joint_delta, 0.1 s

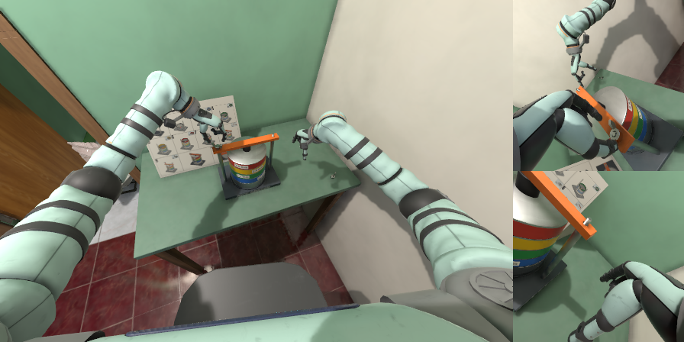R joints 40 43 -30 94 65 -82 49, 563 -225 186, 0 2 -100, 98 22 1, 59, tips 13 -9 103, 13 88 104, 5 36 63. L joints 62 28 -28 68 114 -106 -17, 552 87 270, 0 0 -100, -4 100 0, 22, tips 13 -15 104, 13 -63 105, 6 -37 63. Torso joints 329. Base. Head -5 49. Camera 96 -8 672, 61 -6 -79, -9 -100 0

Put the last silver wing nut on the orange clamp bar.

R494518510508516500491481t500516501i500488501m500500500 L479525506559501508531501t500500500i500500500m500500500 B500500500
